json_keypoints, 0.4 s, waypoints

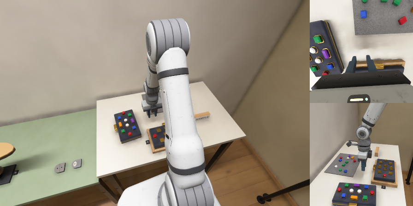R 521 -58 82, 0 0 -100, -7 -100 0, 30. Base. Camera -2 122 778, 64 -24 -73, -35 -94 0
{"arm": {"points": [520.7, -58.1, 201.9, 522.7, -33.5, 81.9, 519.3, -83.0, 81.9]}, "base": [0.0, 0.0, 0.000]}

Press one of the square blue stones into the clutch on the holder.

{"arm": {"points": [636.4, -83.5, 175.5, 638.3, -59.1, 55.4, 635.8, -108.7, 55.6]}, "base": [0.2, 0.0, 0.000]}
